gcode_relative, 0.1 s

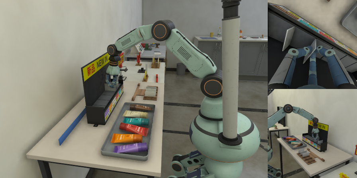R 596 -78 120, 12 2 -99, -21 98 0, 0, tips 0 -8 145, 5 5 145, -5 5 145. Base. Camera 29 900 567, 35 -85 -39, -93 -38 -1

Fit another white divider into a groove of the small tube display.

G91 G1 X0.2 Y0.0 Z-5.0 A0.0 B0.0 C0.0 S38.3
